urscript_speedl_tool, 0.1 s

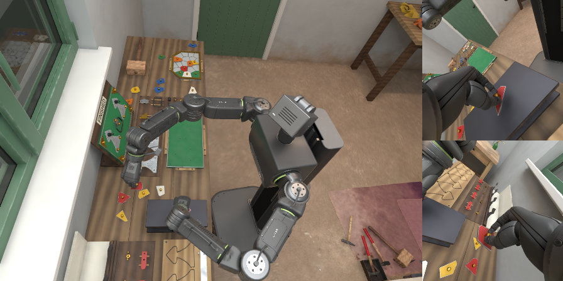R -177 1008 481, -1 100 0, -24 0 -97, 0, tips 14 31 105, 14 50 106, 5 37 55, -9 35 48, -18 35 44. L 18 1117 424, 0 100 1, -15 1 -99, 2, tips 13 -28 104, 13 -48 106, 6 -37 54, -9 -35 49, -18 -34 44. Base. Camera 1251, 9 81 57, 99 -11 0

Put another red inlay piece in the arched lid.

speedl(in_tool([0.054, -0.079, 0.244, 0.00, 0.06, 0.60]), a=5) # right
rq_move(254) # right
set_thumb([0.000, 0.000, 0.000]) # right
set_index([0.000, 0.000, 0.000]) # right
set_middle([0.000, 0.000, 0.000]) # right
set_ring([0.000, 0.000, 0.000]) # right
set_little([0.000, 0.000, 0.000]) # right
speedl(in_tool([-0.020, 0.054, -0.010, -0.07, -0.03, -0.22]), a=5) # left
rq_move(255) # left
set_thumb([0.000, 0.000, 0.000]) # left
set_index([0.000, 0.000, 0.000]) # left
set_middle([0.000, 0.000, 0.000]) # left
set_ring([0.000, 0.000, 0.000]) # left
set_little([0.000, 0.000, 0.000]) # left
set_base([0.000, 0.000, 0.00])
